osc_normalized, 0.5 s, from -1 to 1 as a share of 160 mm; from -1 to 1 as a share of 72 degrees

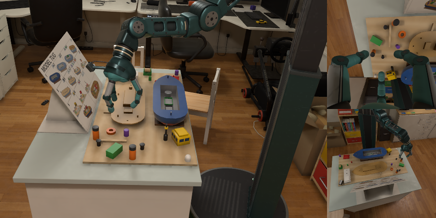R 469 454 198, 1 2 -100, -23 -97 -3, 69, tips 0 -43 152, 37 21 152, -37 21 152. Base. Camera 105 1292 716, 21 -84 -51, -96 -28 6

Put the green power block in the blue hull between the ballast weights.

[-0.001, 0.001, -0.268, 0.000, 0.000, 0.000, 0.07, 0.000, 0.000, 0.000, 0.000, 0.000, 0.000, 0.000, 0.000, 0.000, 0.000, 0.000, 0.000]
